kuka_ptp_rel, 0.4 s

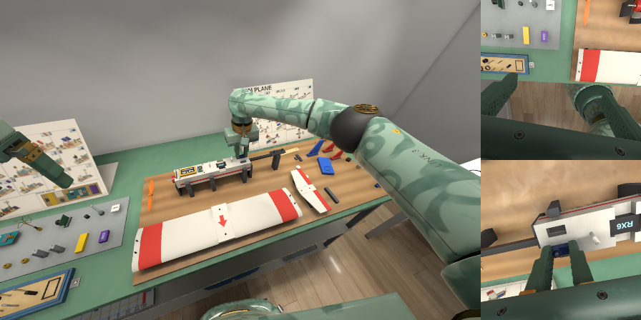R joints 92 11 -95 60 119 -99 -111, 587 -76 134, 1 1 -100, -18 98 0, 22. L joints 138 74 -109 122 154 -126 93, 365 342 330, 0 0 -100, 0 -100 0, 110. Torso joints 328. Base. Head -8 46. Camera 149 -11 565, 69 -10 -72, -14 -99 0

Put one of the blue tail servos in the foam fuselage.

R: PTP_REL {A1 -0.06, A2 -0.42, A3 0.15, A4 -1.05, A5 0.54, A6 -0.46, A7 -0.44}
R: GRIP(37.8)
